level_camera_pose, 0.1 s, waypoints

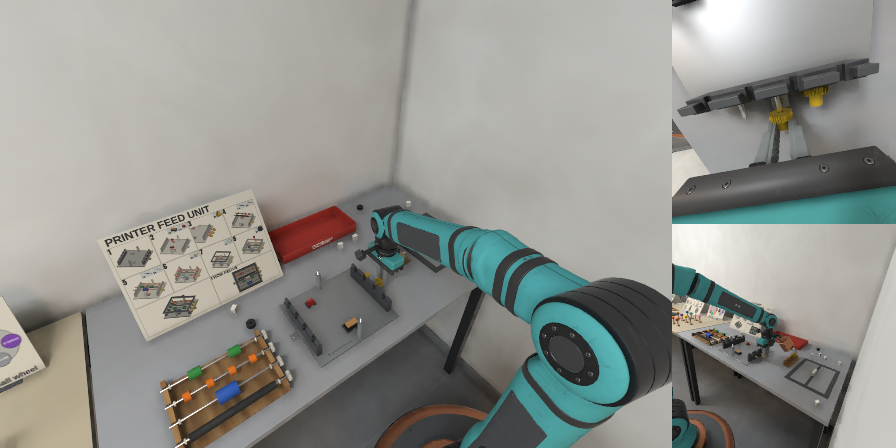R 137 760 701, 0 100 0, -58 0 82, 14. Camera 793, -1 61 79, 100 1 0
R534690425500600500442500582014

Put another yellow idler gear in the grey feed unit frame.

R533690425500600500443500582000
